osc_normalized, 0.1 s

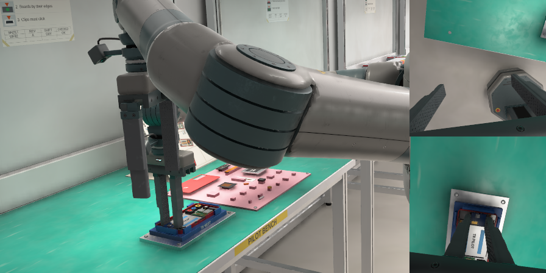R 636 -2 36, 0 0 -100, 94 -33 0, 27. L 529 322 246, 0 0 -100, 0 -100 0, 128. Camera 233 1052 476, 27 -94 -22, -96 -27 -7

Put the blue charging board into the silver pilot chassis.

[0.003, 0.001, -0.005, 0.000, 0.000, 0.000, 0.64, 0.000, 0.000, 0.000, 0.000, 0.000, 0.000, -1.00]
